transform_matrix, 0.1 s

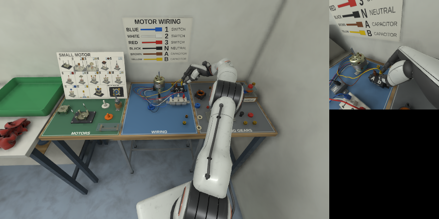R 792 -299 70, 12 64 -76, 99 -13 4, 0, tips 21 52 176, 23 80 178, 10 64 89, -14 61 80, -31 59 72. Base. Camera 17 127 717, 64 -24 -73, -35 -94 0
matrix: 0.075 0.990 0.118 0.792 0.755 -0.134 0.642 -0.299 0.651 0.041 -0.758 0.070; gripper: 0.000; thumb: 0.021 0.052 0.176; index: 0.023 0.080 0.178; middle: 0.010 0.064 0.089; ring: -0.014 0.061 0.080; little: -0.031 0.059 0.072
base: 0.000 0.000 0.000

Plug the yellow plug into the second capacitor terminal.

matrix: 0.075 0.990 0.118 0.792 0.755 -0.134 0.642 -0.298 0.652 0.041 -0.758 0.066; thumb: 0.023 0.060 0.174; index: 0.024 0.071 0.175; middle: 0.009 0.064 0.089; ring: -0.014 0.061 0.079; little: -0.031 0.059 0.073
